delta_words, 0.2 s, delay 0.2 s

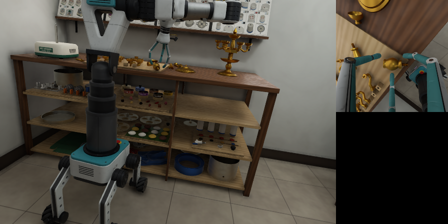R -44 160 1401, -11 95 31, -19 28 -94, 75, tips 0 -44 200, 38 22 199, -38 22 199. Base. Camera 1016, 3 33 94, 100 -10 0

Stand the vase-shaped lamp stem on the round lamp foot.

R left 2 down 12 away 5 tipaway 0 open 1t500500500i500500500m500500500 B500500500
